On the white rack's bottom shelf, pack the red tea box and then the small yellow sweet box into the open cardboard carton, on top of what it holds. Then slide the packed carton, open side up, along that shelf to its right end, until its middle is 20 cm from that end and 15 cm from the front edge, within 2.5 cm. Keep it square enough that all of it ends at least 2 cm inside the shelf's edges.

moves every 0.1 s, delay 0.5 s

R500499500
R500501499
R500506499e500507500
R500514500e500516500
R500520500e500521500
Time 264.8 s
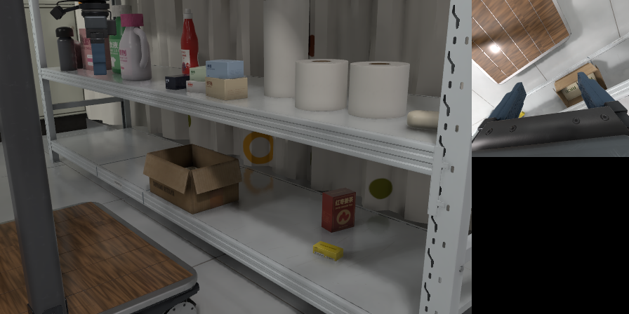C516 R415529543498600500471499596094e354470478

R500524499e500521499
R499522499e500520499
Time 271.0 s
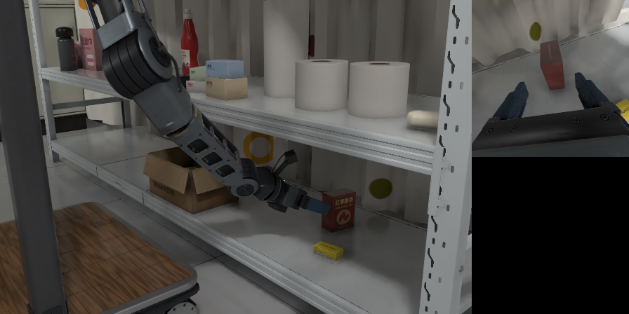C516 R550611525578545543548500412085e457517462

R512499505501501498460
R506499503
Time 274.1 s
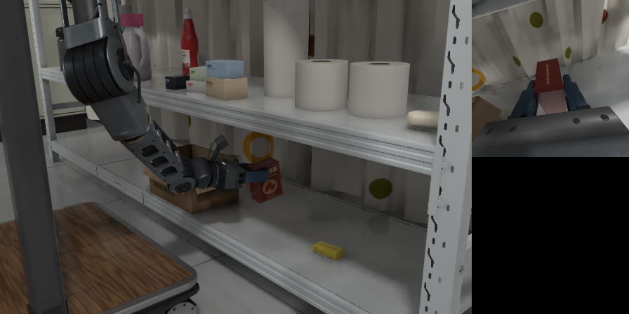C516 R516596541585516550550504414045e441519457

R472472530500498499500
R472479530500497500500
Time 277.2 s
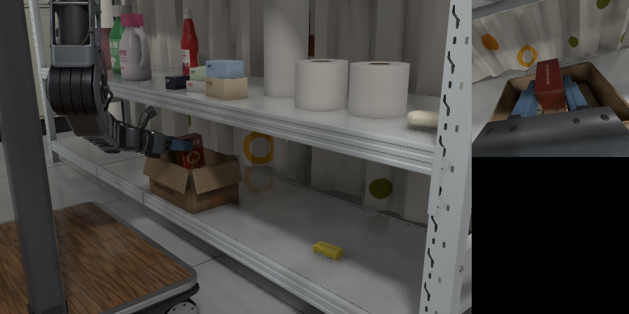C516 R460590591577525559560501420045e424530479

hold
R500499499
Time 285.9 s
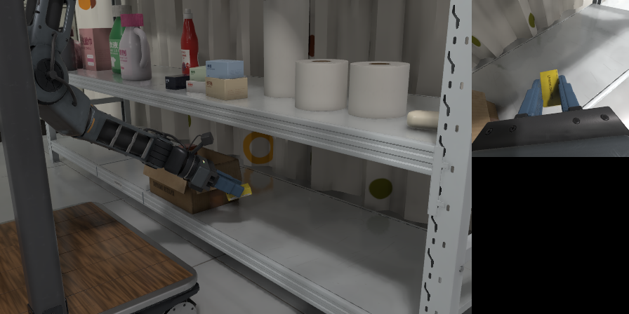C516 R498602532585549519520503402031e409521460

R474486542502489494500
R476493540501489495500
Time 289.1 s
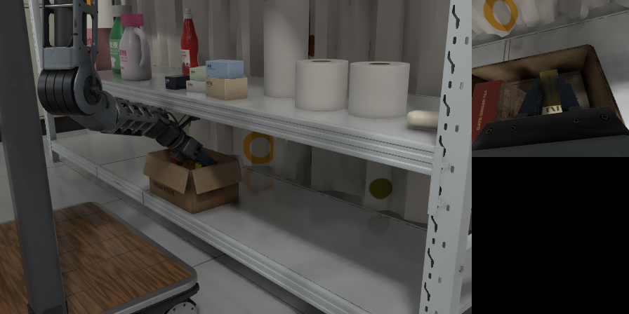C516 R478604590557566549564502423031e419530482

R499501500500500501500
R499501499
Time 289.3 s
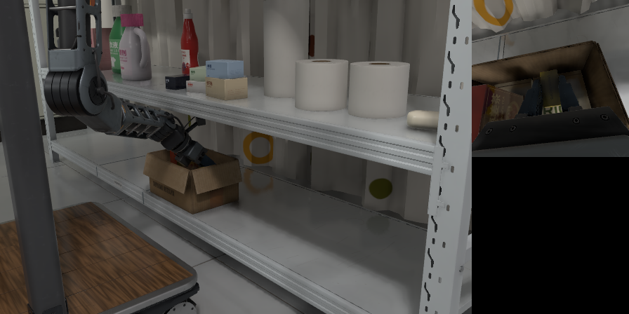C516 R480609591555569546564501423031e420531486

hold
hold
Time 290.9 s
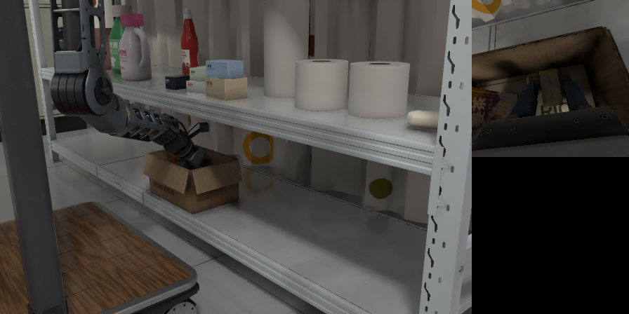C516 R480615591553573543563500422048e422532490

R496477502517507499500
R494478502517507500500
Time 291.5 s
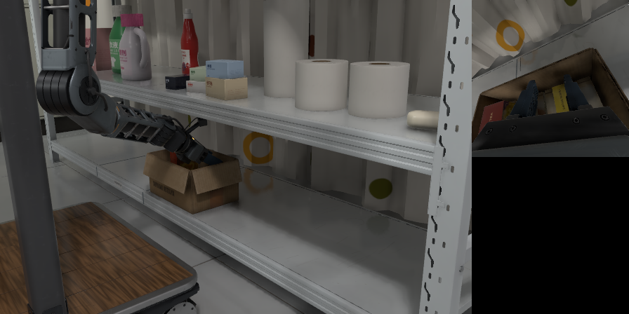C516 R481602594559554560556527421048e416531485

R476484507513508493500
R473484504510507492500
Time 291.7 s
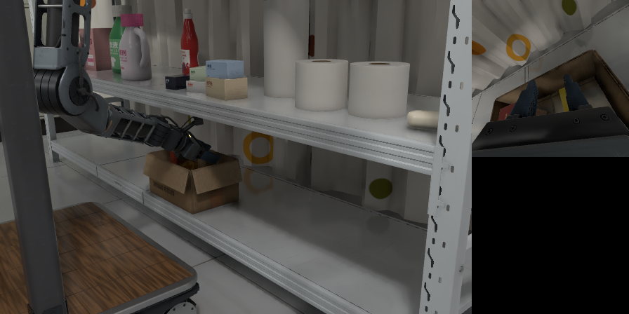C516 R479597595562546563552537423048e412530484

R472485504504504491500
R473487507498502491500
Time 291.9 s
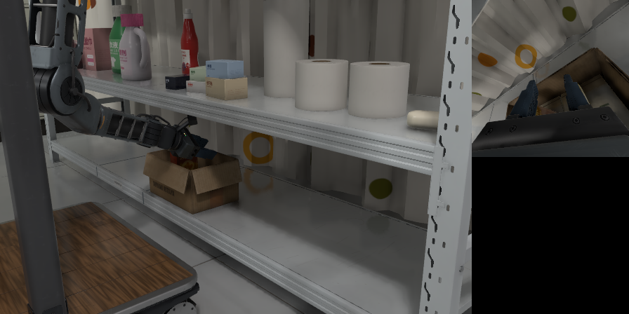C516 R477594596566539564546546424048e408530484

R474490511494499492500
R474493515491497493500
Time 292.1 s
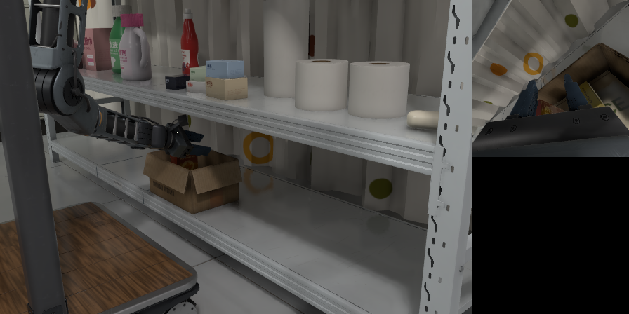C516 R473591597572529563543553427048e409530485

R475497518489496494500
R476501520489495496500
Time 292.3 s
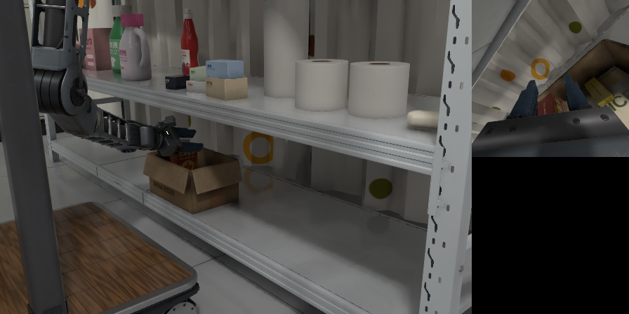C516 R467587598577520561542556429048e410530486

R476505520489494497500
R477509518488494497500
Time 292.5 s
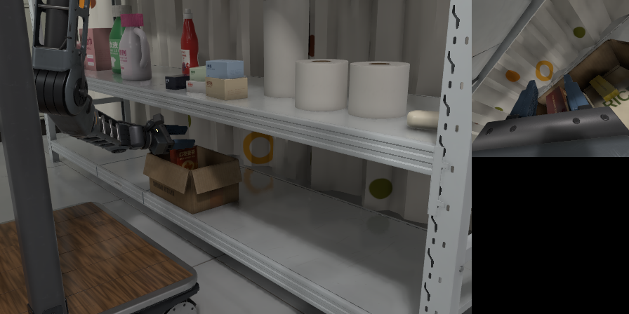C516 R461585600579515560545552428048e410531487

R481511515489495497500
R485511512491496498500
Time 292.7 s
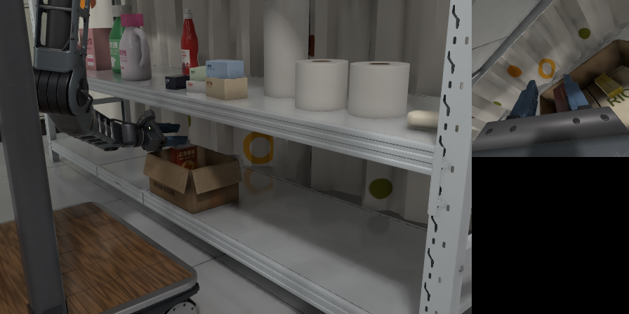C516 R455583603578515561550545426048e410531489

R492507507495498499500
hold
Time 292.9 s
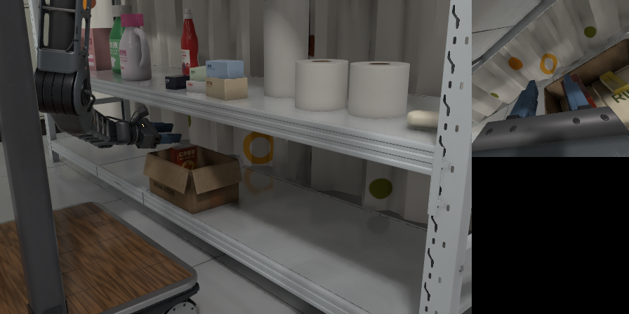C516 R451583606577516562553538424048e411531492

hold
R499498499
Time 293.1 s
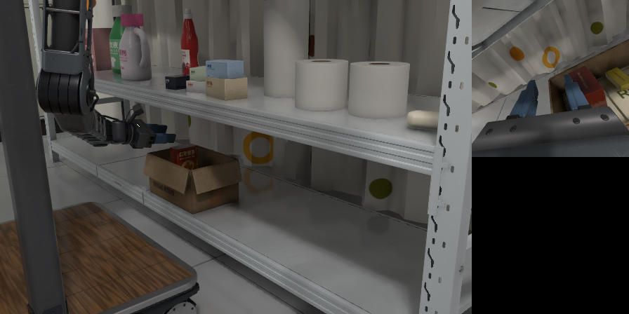C516 R444586611574520564558528424048e412532495

hold
hold
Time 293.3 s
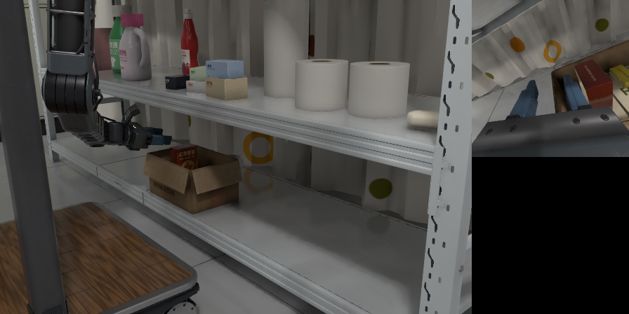C516 R441589614573523564561522424048e413532498

R502508501497498503500
R504518502493497507500
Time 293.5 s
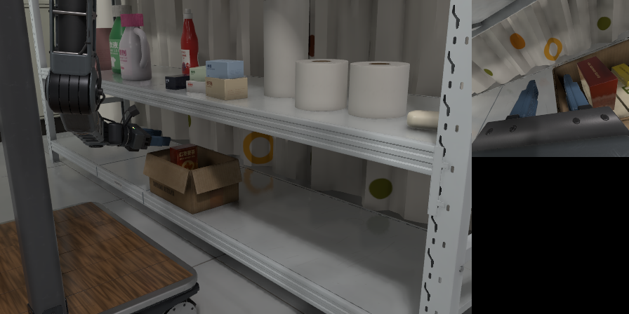C516 R440590615573524564561520424048e414533500

R505520503490497510500
R505517505490497511500
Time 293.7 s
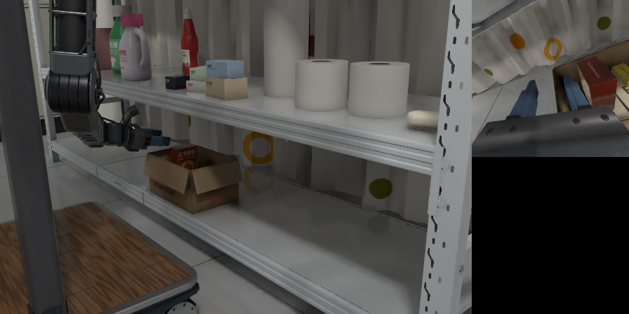C516 R440589615573524564561520424048e414532499

R502513505490497513500
R499510503490497514460
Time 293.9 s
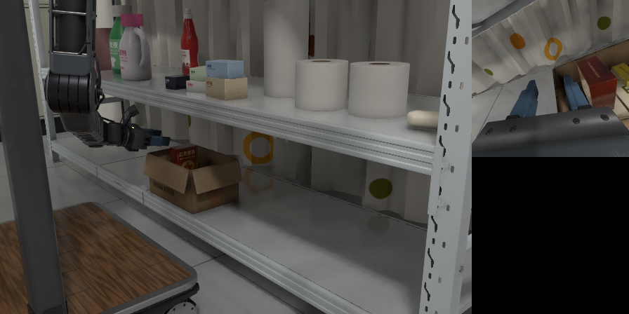C516 R440589614573524565561520424048e414532499

R497508502492497513460
R497507501494497510460
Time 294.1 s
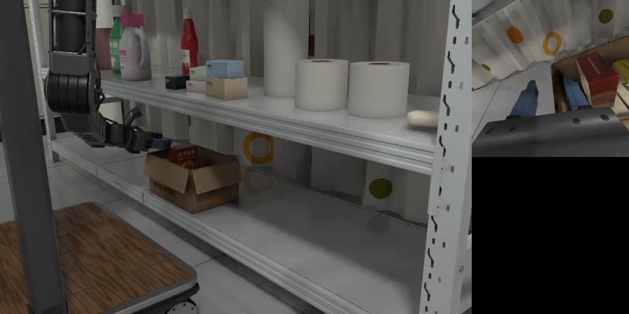C516 R441594615570531565562520424048e414532499

R499504500496498506460
R500500500499499502464
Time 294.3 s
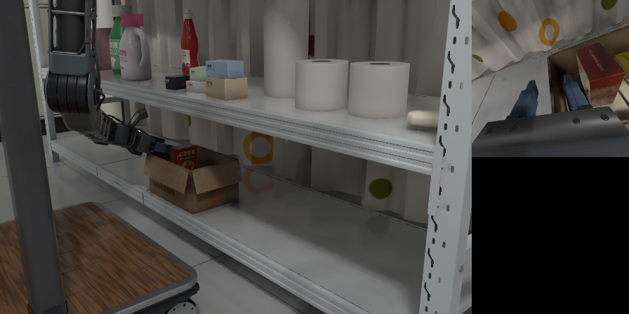C516 R442598616565542563562518424048e414532500

hold
hold
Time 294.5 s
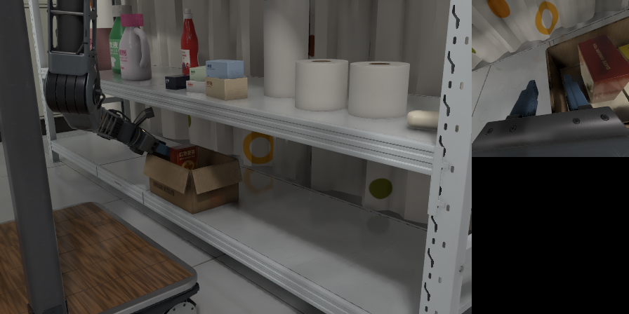C516 R442601617559553561561519423048e413532500

hold
R505498494
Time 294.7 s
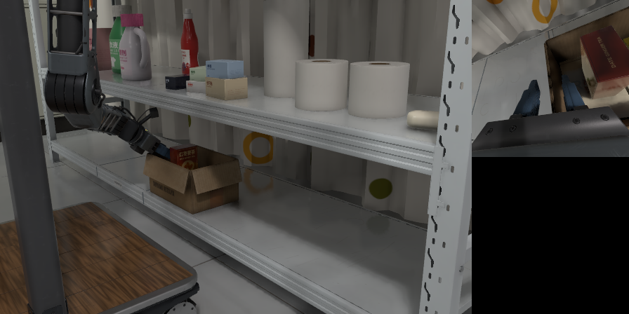C516 R441603617554560559562520424036e413532500

R512498486
R522498477
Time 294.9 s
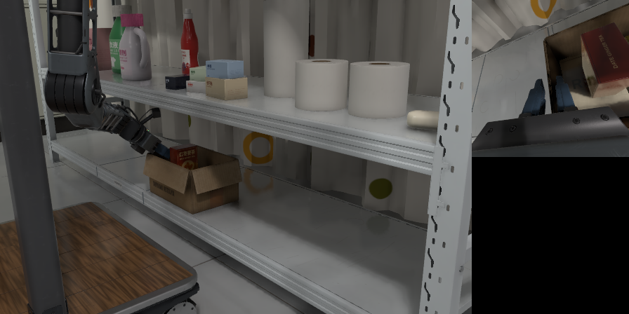C516 R442603617552562559562520424019e413532500

R528498472
R534498467501501501500
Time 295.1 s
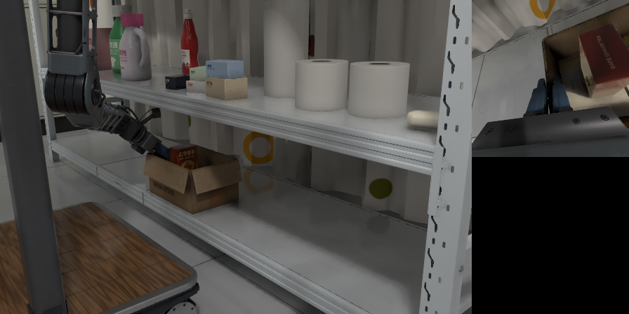C516 R442603617553562558561519423014e413532500

R537498465
R539498464
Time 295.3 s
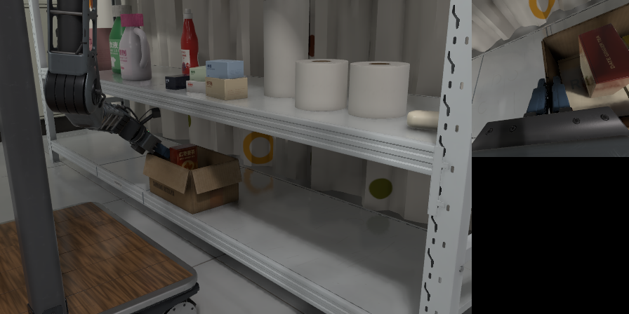C516 R442603616553562558561519423013e413532499

R540498465501503501500
R540498465
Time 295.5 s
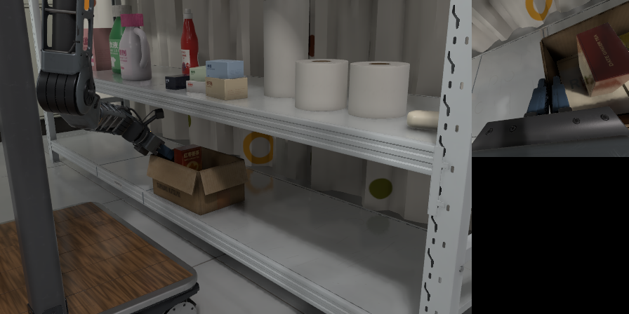C516 R446603612552562558562519424013e411532495

R540498466
R540499466
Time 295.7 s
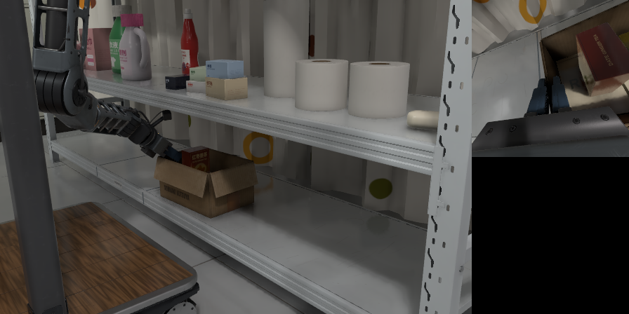C516 R453603605552562559563519425013e408531490

R540499466
R540499464
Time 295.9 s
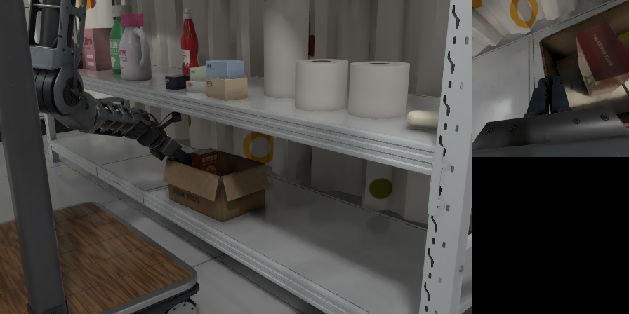C516 R461603598552562559563519425013e408530485

R539499464501503501500
R538499463
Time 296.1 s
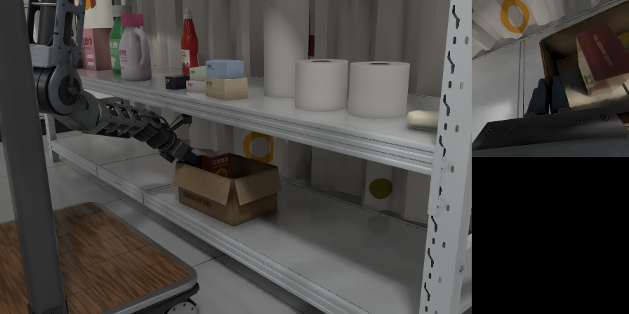C516 R470603591552562558562519424013e409529481

R537499462
R536500460
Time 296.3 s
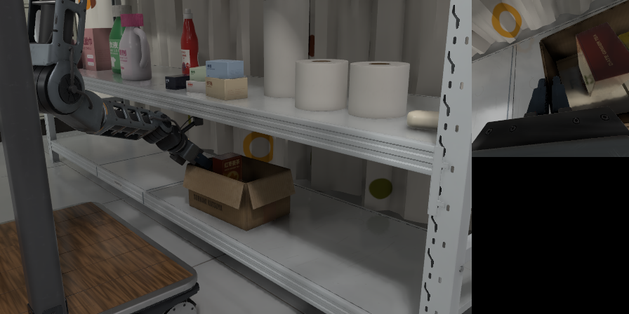C516 R478603584552562558562519424013e412528477

R534500459
R533500457
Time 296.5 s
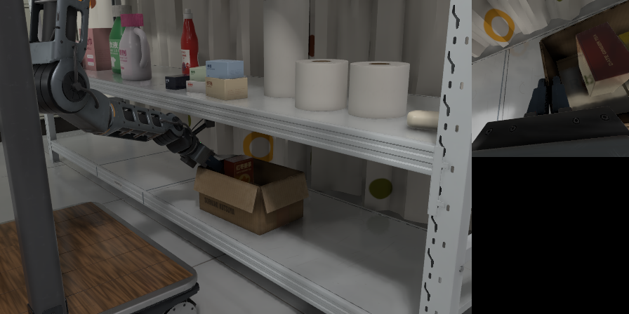C516 R487603577552562558562519424013e416527473

R532500456
R532501456
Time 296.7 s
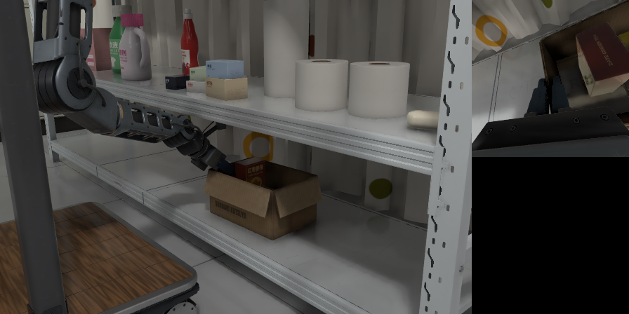C516 R495603570553562558561519423013e420526469

R533501456
R533501456
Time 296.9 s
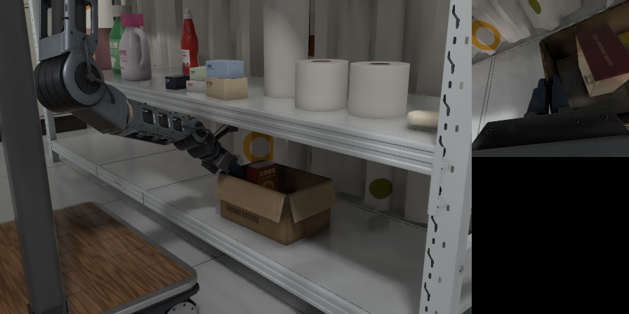C516 R501603564553562558561519423013e426524464

R533502456
R533502456
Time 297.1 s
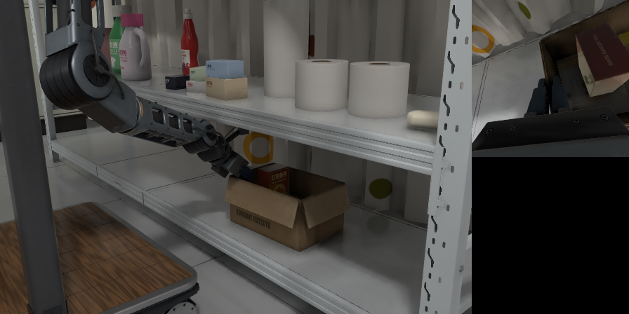C516 R510603554553562558561519423013e432521458

R532503455
R531503457
